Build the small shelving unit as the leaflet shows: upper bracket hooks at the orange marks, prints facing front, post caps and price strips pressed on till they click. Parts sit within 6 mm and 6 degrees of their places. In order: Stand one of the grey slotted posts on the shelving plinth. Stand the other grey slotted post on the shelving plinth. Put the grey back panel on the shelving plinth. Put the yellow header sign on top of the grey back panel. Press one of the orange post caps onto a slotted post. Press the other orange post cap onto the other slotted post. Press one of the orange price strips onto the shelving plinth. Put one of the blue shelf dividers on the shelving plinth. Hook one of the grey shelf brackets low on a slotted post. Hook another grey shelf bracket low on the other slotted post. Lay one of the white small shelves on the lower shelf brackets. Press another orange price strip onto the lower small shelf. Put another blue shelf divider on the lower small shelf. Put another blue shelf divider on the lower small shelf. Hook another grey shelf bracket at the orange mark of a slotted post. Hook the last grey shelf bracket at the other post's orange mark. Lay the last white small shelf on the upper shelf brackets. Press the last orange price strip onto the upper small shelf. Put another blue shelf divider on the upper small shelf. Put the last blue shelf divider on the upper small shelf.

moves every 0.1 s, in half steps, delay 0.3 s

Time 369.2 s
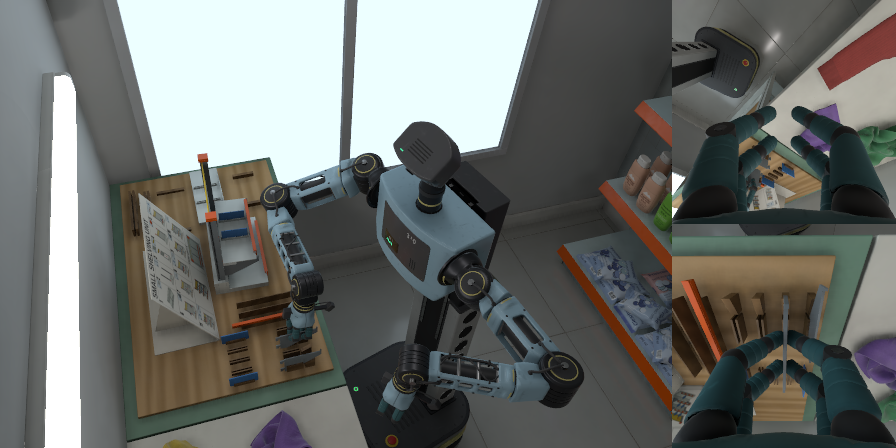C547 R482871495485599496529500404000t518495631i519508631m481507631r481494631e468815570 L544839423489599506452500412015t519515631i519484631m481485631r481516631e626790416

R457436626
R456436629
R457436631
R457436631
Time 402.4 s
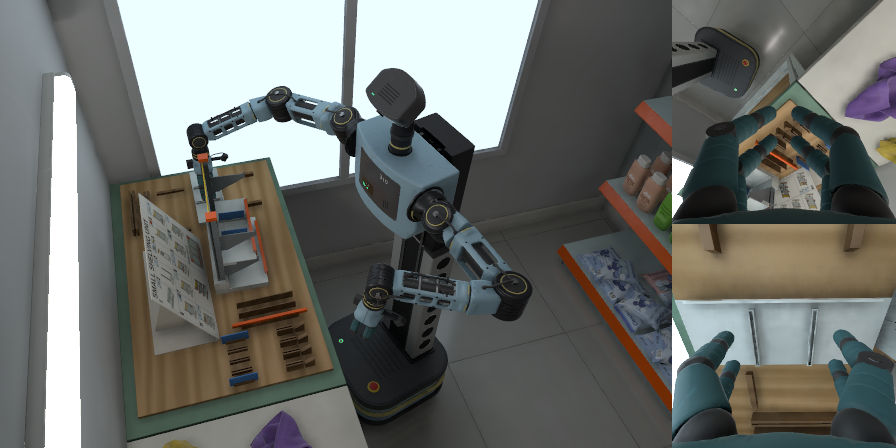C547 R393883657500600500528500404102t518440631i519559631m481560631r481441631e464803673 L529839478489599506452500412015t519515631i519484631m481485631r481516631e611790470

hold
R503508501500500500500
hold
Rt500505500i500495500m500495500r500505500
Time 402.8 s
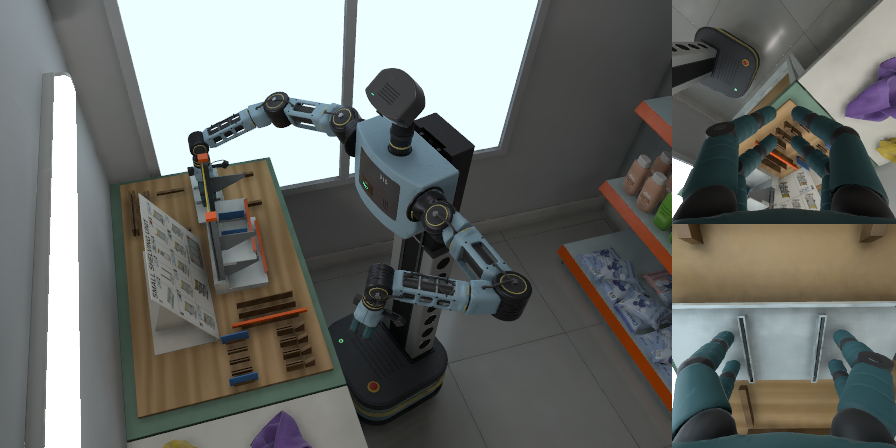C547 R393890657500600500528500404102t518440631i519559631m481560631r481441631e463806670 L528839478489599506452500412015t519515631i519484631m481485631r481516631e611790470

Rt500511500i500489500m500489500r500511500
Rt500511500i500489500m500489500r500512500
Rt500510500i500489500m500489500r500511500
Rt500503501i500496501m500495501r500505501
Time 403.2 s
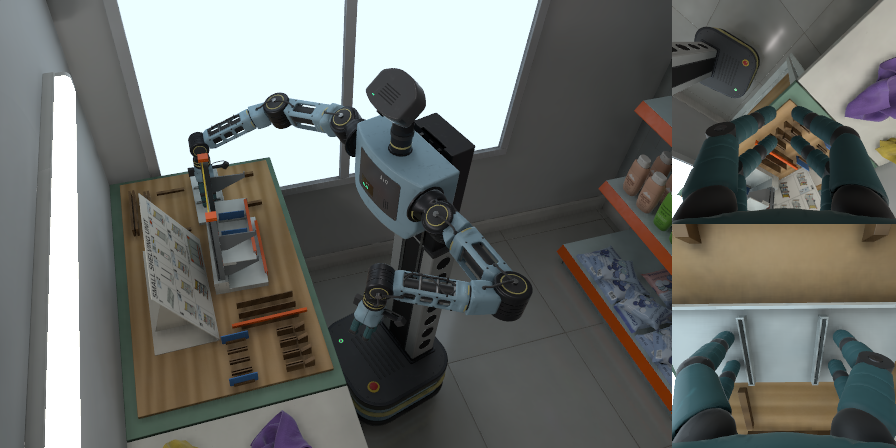C547 R393891657500600500528500404099t518442631i519558631m481558631r481442631e463807669 L529839477489599506452500412015t519515631i519484631m481485631r481516631e611790470

Rt500504501i500493501m500493501r500507501
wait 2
R502500499m500494501
R503484501
R503464501
R503448501
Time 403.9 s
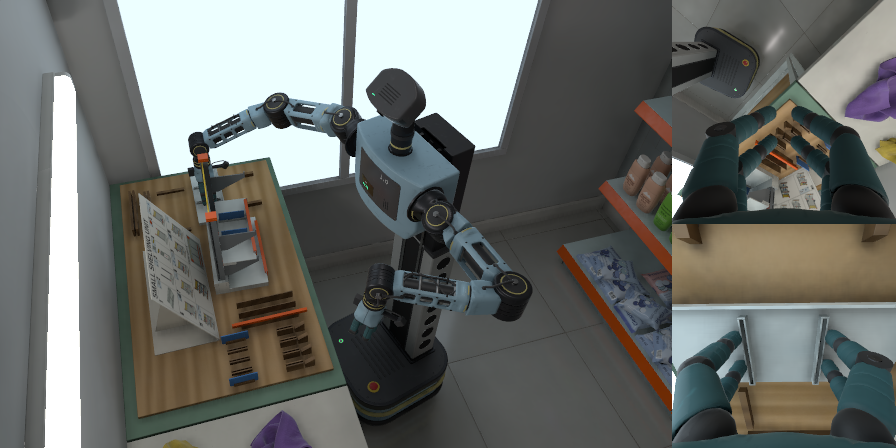C547 R393890657500600500528500404084t518449632i519550632m481550631r481449631e463807669 L529839477489599506452500412015t519515631i519484631m481485631r481516631e611790470

R503444501
R504458500
hold
hold
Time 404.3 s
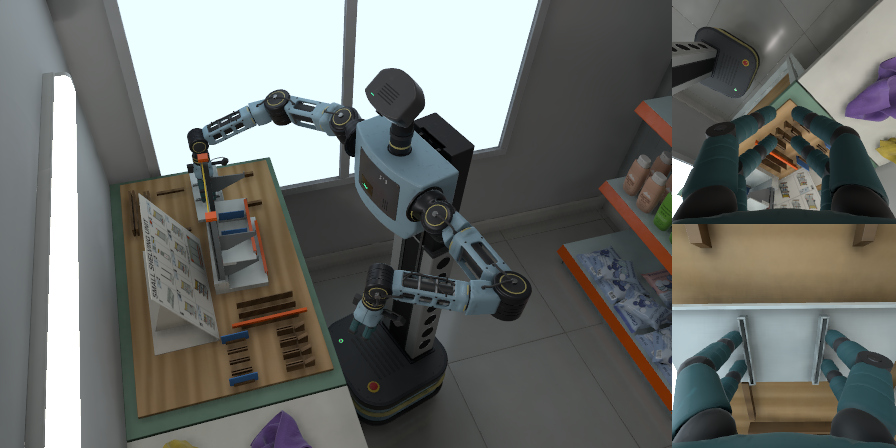C547 R393885657500600500528500404084t518450632i519550632m481550632r481450631e464805671 L528839478489599506452500412015t519515631i519484631m481485631r481516631e611790470

hold
hold
hold
hold
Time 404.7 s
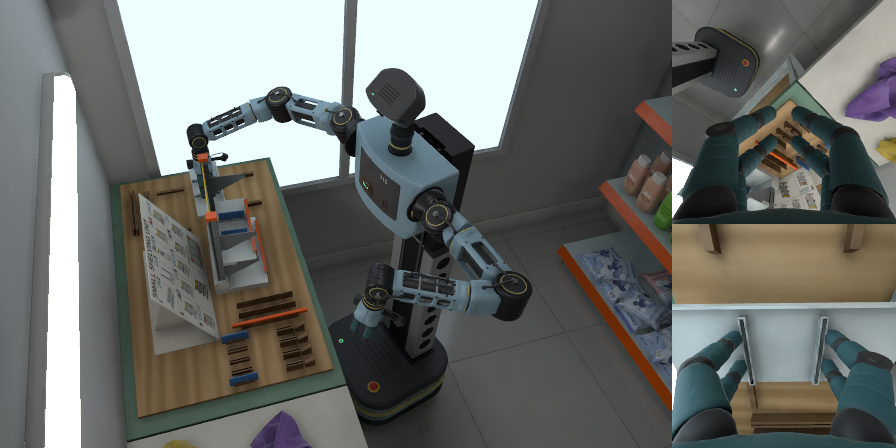C547 R393882657500600500528500404084t518450632i519550632m481550632r481450631e465803673 L528839478489599506452500412015t519515631i519484631m481485631r481516631e611790470

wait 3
R514480518
R524458538
R537428556
R543406560
R543386551
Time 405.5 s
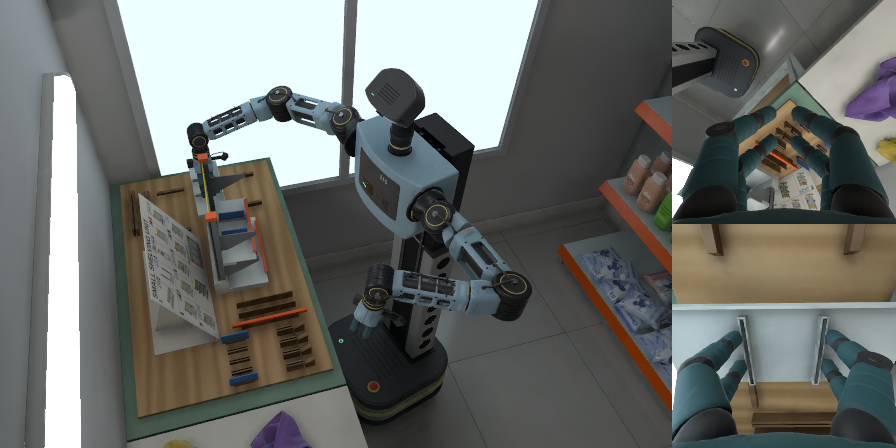C547 R394880659500600500528500404084t518450632i519550632m481550632r481450631e465803673 L528839477489599506452500412015t519515631i519484631m481485631r481516631e611790470

R540372538
R536366524500502500500
R532362515
R531360513
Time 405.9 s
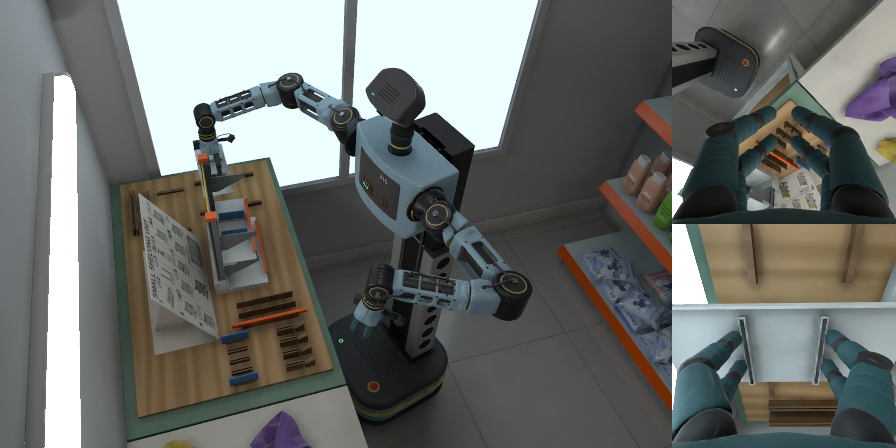C547 R400865668500600500528500404084t518450632i519550632m481550632r481450631e473796683 L529839478489599506452500412015t519515631i519484631m481485631r481516631e611790470

R531358513499502498500
R531358511
R528364510
R525386509
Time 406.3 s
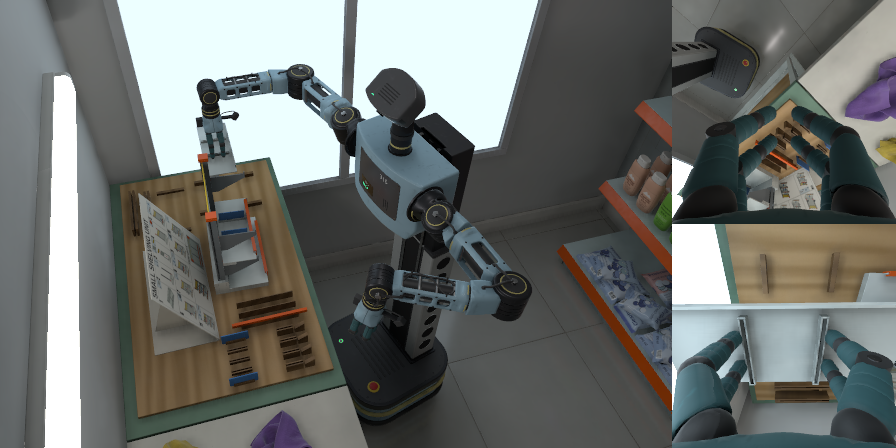C547 R405843670499600500528500404084t518450632i519550632m481550632r481450631e479791688 L528839478489599506452500412015t519515631i519484631m481485631r481516631e611790470

R520414507
R515434505
R514442503
R512446504500502500500
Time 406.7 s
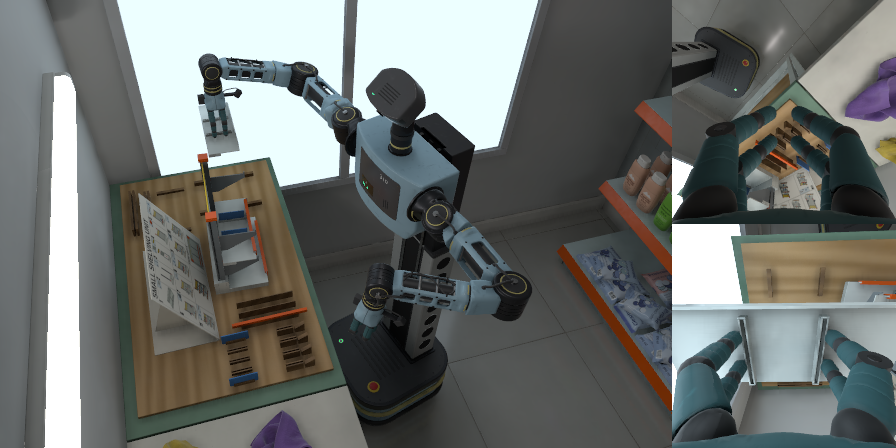C547 R409822672499600499527500404084t518450632i519550632m481550632r481450631e481789689 L529839478489599506452500412015t519515631i519484631m481485631r481516631e611790470

R516454506e494496496
R515462505e498496496
R513466499e507468501 Le500500500
R508468494e506464500 Le500504500
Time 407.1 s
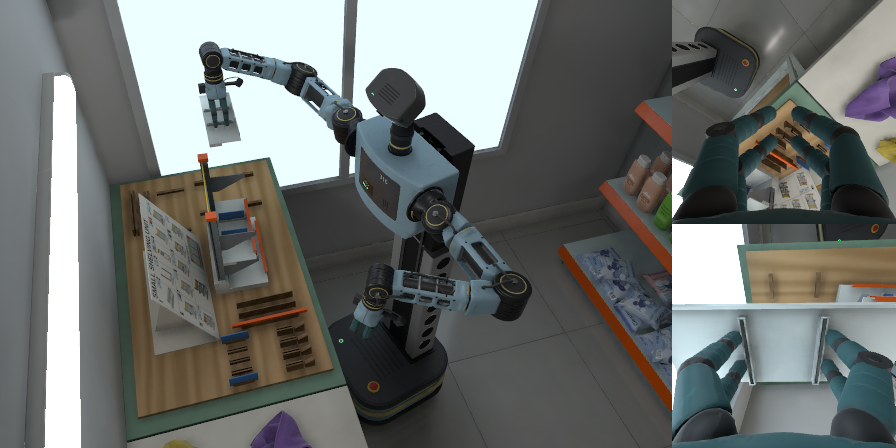C547 R411812673499600499526499404084t518450632i519550632m481550632r481450631e480789688 L528839478489599506452500412015t519515631i519484631m481485631r481516631e611790470

R510468492e501466497
R508466488e503470497
R510466487e503474497
R510470492
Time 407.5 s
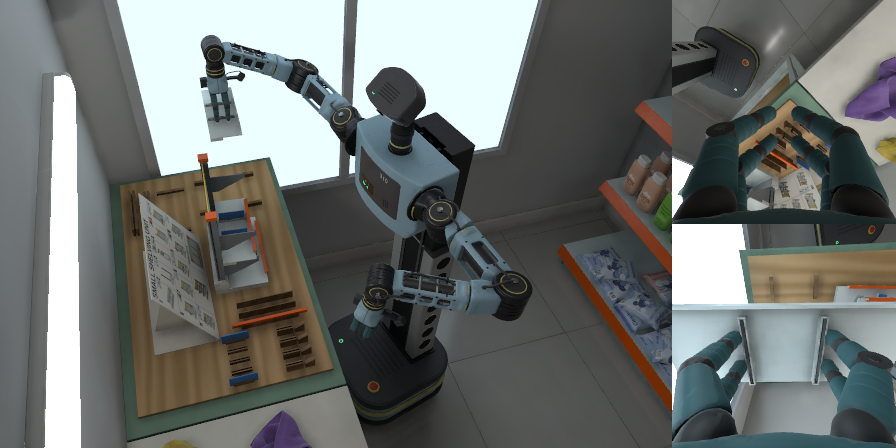C547 R412809674499600499525499403084t518450632i519550632m481550632r481450631e480786689 L528839478489599506452500412015t519515631i519484631m481485631r481516631e611790470

R511470495
R512472497
R523466482e512474502
R542454454e526456504
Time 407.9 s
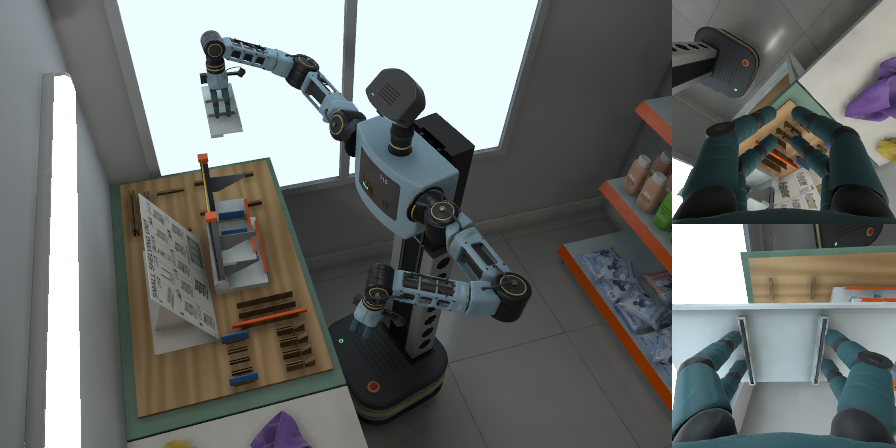C547 R413804672499600500526500403084t518450632i519550632m481550632r481450631e481782688 L528839478489599506452500412015t519515631i519484631m481485631r481516631e611791470

R561454423499502503500e540440507
R573468400e550430505
R579488389e554424499
R581502384497502499500e554418490
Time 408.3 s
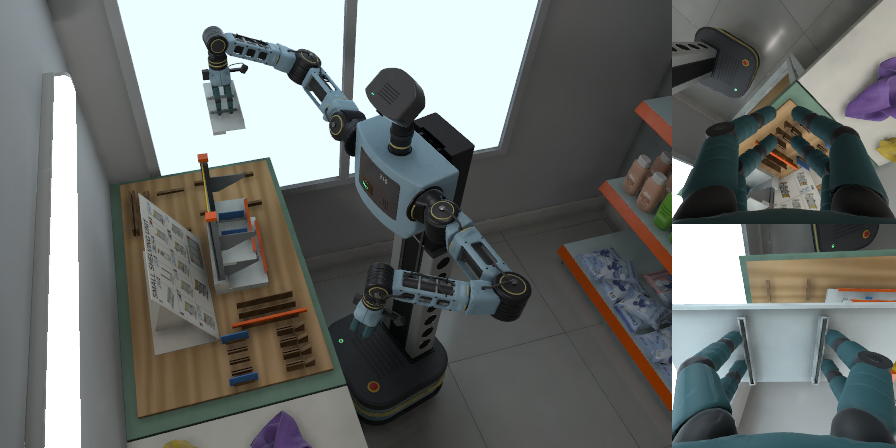C547 R417798668499600500526500403084t518450632i519550632m481550632r481450631e483777688 L528839478489599506452500412015t519515631i519484631m481485631r481516631e611791470

R578510381e545424483
R577512379497502497500e526442480
R575516378497502497500e509458479
R570518377e494466474
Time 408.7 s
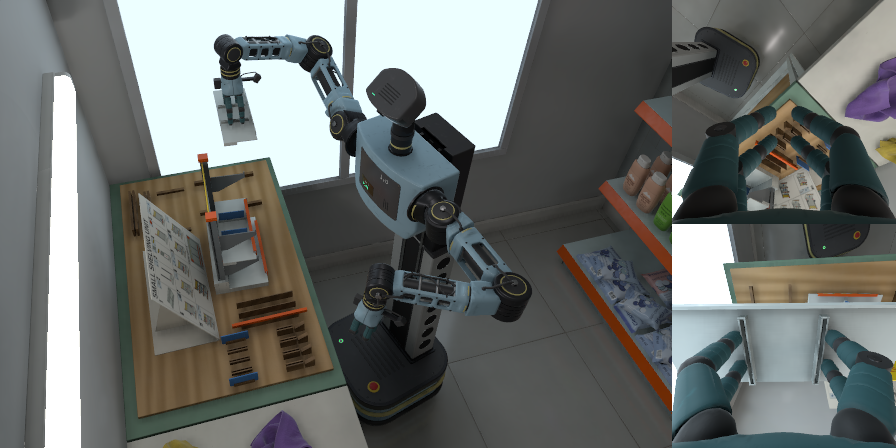C547 R429795650497600501525501403084t518450632i519550632m481550632r481450631e491765689 L529839477489599506452500412015t519515631i519484631m481485631r481516631e611791469

R559526376e476472469
R541536375496502500500e462468455
R517550376
R492562382
